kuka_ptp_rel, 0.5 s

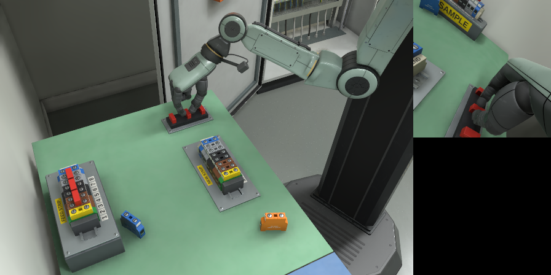R joints 62 4 107 26 -77 -38, 401 -391 40, 8 -4 -100, 92 -39 8, 0, tips 20 43 147, 22 69 149, 8 53 78, -13 51 70. Torso joints 714. Base. Camera 975 227 794, -51 -48 -72, -69 73 0

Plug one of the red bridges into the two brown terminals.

PTP_REL {A1 -3.88, A2 -0.92, A3 9.25, A4 -3.06, A5 -6.01, A6 7.13}
GRIP(0.5)
SET_thumb({thumb_x 0.6, thumb_y 2.8, thumb_z -0.6})
SET_index({index_x 0.9, index_y -2.1, index_z -0.5})
SET_middle({middle_x 0.0, middle_y 1.1, middle_z -1.5})
SET_ring({ring_x 0.0, ring_y 0.9, ring_z -1.8})
